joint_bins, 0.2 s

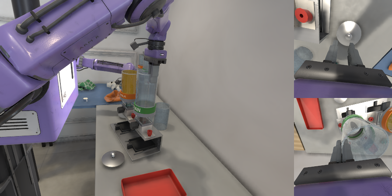R joints 128 0 71 80 -19 -98 84, 434 91 375, 0 0 -100, -28 96 0, 6. L joints 151 106 20 107 -67 -104 59, 384 470 123, -4 -10 -99, -26 96 -9, 30. Torso joints 778. Base. Camera 253 -525 538, 24 90 -36, 97 -23 8

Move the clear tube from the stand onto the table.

130 131 128 126 132 122 126 0 122 88 132 123 168 139 127 80 128 128 128 128
